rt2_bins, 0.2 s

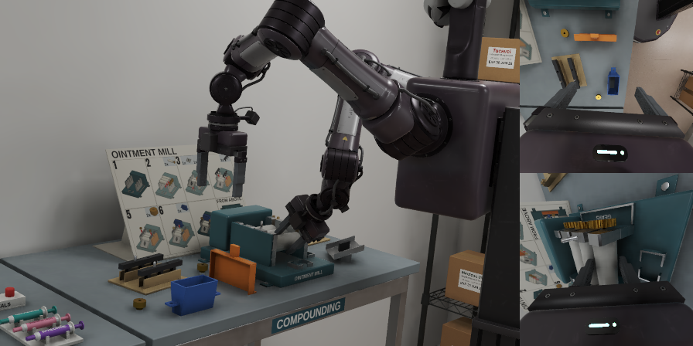R 450 -18 80, 66 -14 -74, -72 15 -68, 47. L 458 272 252, 0 -1 -100, -96 27 0, 110. Base. Camera -428 1528 549, 52 -84 -17, -84 -54 8

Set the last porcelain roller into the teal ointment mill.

0 128 128 128 128 129 128 134 128 128 128 128 128 128 0 128 128 128
